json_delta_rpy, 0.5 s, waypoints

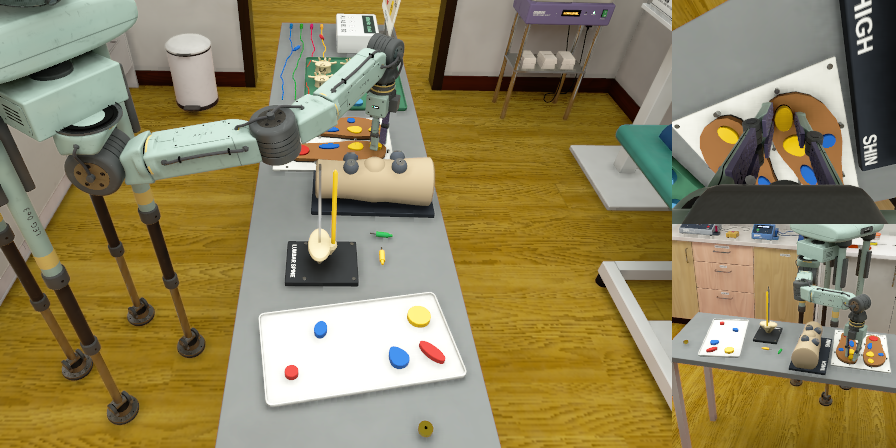R 551 574 44, 0 -1 -100, 24 -97 1, 27. Base. Camera 1092 -448 798, -40 62 -68, 83 56 3

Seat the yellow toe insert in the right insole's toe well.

{"arm": {"position": {"x": -0.1, "y": -0.1, "z": 4.0}, "rotation": {"roll": 0.0, "pitch": -0.1, "yaw": 0.0}, "grip": 0.24}, "base": {"forward": 0.0, "left": -0.1, "turn_left": 0.0}}
